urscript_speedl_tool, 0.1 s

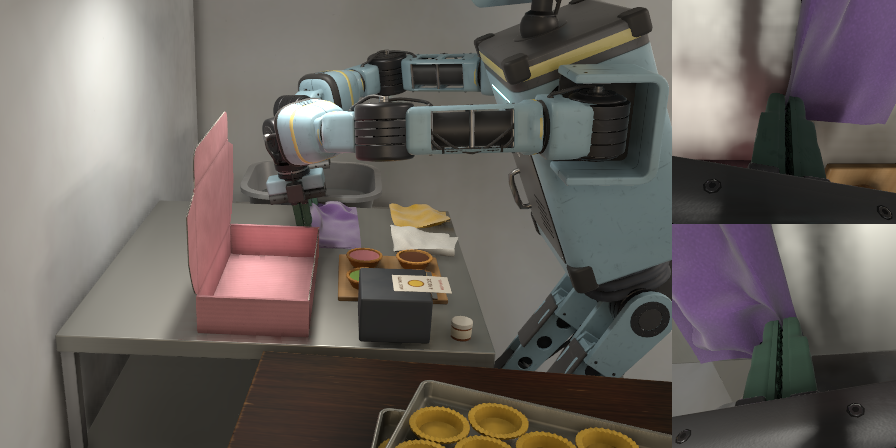R -38 553 1644, 20 98 0, -98 20 3, 2. L -44 552 1442, 21 98 0, 98 -21 -3, 2. Base. Camera 580, 1 35 94, 100 -3 0

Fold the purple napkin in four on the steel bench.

speedl(in_tool([0.000, 0.000, 0.000, 0.00, 0.00, 0.00]), a=5) # right
rq_move(255) # right
speedl(in_tool([0.002, -0.007, -0.001, 0.00, 0.00, 0.00]), a=5) # left
rq_move(255) # left
set_base([0.000, 0.000, 0.00])
